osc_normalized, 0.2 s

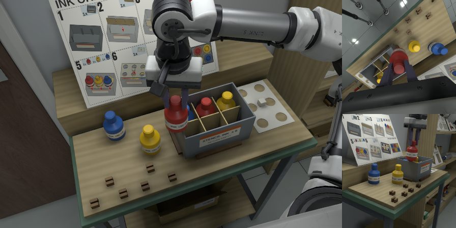R 599 135 230, 0 0 -100, 30 95 0, 29. Camera 199 205 716, 60 -9 -79, -20 -98 -5

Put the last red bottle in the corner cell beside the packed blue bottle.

[0.000, -0.180, -0.006, 0.000, 0.000, 0.000, 1.00]
